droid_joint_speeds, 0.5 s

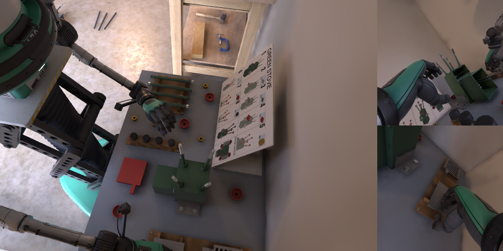R joints -9 23 3 86 28 -41 -7, 415 -357 18, -1 0 -100, 100 0 -1, 19, tips 17 23 107, 17 70 108, 6 44 74, -10 40 66, -22 39 60. L joints -16 4 -11 81 -44 52 39, 372 15 127, 64 -65 -42, -29 30 -91, 60, tips 15 -9 124, 21 -85 126, 4 -85 125, -12 -85 122, -27 -87 110. Torso joints 375. Base. Camera 512 -371 883, -7 49 -87, 99 17 2

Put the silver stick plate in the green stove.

[0.00, 0.00, 0.00, 0.00, 0.00, 0.00, 0.00, 0.87, 0.000, 0.010, 0.000, 0.001, -0.012, 0.000, 0.000, 0.000, 0.000, 0.000, 0.000, 0.000, 0.000, 0.000, 0.000, 0.00, 0.00, 0.00, 0.00, 0.00, 0.00, 0.00, 0.37, 0.000, 0.000, 0.000, 0.000, 0.000, 0.000, 0.000, 0.000, 0.000, 0.000, 0.000, 0.000, 0.000, 0.000, 0.000, 0.000, 0.000, 0.000, 0.000]
